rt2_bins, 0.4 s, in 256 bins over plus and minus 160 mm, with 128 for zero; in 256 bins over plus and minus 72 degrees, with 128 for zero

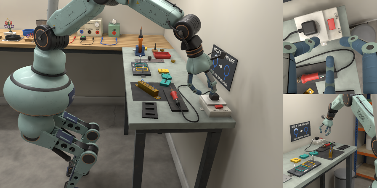R 609 -367 106, 44 -7 -90, -65 -72 -25, 44, tips 0 -30 146, 26 15 146, -26 15 147. Base. Camera 243 -1090 462, 13 88 -46, 99 -12 6

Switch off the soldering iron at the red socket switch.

0 138 122 120 125 126 135 177 128 128 128 128 128 128 128 128 128 128 128 128
